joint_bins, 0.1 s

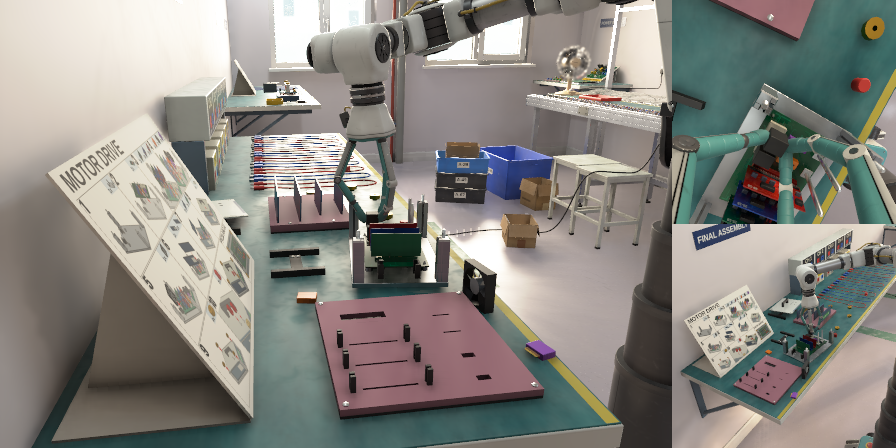R joints 66 56 -77 98 -101 88 56, 465 -249 65, -9 2 -100, -96 28 9, 10, tips 0 -24 198, 3 4 198, -3 4 199. Torso joints 421. Base. Camera 799 614 361, -27 -91 -32, -96 29 -1

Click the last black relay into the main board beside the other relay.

128 128 128 128 128 128 128 81 128 128 128 128 128 128 128 128 128 128 128 128 128
